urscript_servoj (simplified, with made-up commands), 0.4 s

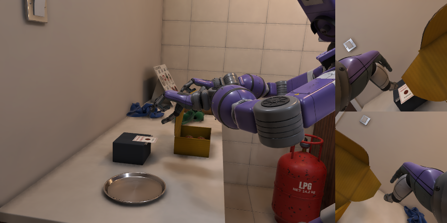R joints 82 43 -56 102 23 -29 43, 662 -80 180, 58 34 -74, 66 35 67, 25, tips 15 19 125, 15 74 126, 6 43 74, -10 40 66. L joints 83 61 -65 119 -4 -63 82, 619 253 170, 64 10 -76, -76 -11 -64, 24, tips 15 -20 125, 15 -74 126, 6 -43 74, -10 -40 66. Torso joints 388. Base. Camera 176 1079 399, 43 -87 -22, -89 -45 5
right: servoj([1.4306, 0.7524, -0.9770, 1.7725, 0.4033, -0.5003, 0.7501])
right: rq_move(188)
right: set_thumb([0.015, 0.019, 0.125])
right: set_index([0.015, 0.074, 0.126])
right: set_middle([0.006, 0.043, 0.074])
right: set_ring([-0.010, 0.040, 0.066])
left: servoj([1.4478, 1.0650, -1.1374, 2.0713, -0.0619, -1.1049, 1.4336])
left: rq_move(191)
left: set_thumb([0.015, -0.020, 0.125])
left: set_index([0.015, -0.074, 0.126])
left: set_middle([0.006, -0.043, 0.074])
left: set_ring([-0.010, -0.040, 0.066])
set_torso([0.388])
set_base([0.000, 0.000, 0.0000])

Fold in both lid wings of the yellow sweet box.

right: servoj([1.5073, 0.5736, -1.0095, 1.5442, 0.3663, -0.5413, 0.7289])
right: rq_move(189)
right: set_index([0.014, 0.074, 0.126])
left: servoj([1.4450, 1.0645, -1.1382, 2.0697, -0.0635, -1.1024, 1.4357])
left: set_thumb([0.015, -0.019, 0.125])
left: set_ring([-0.010, -0.040, 0.067])
set_base([0.000, 0.000, -0.0001])
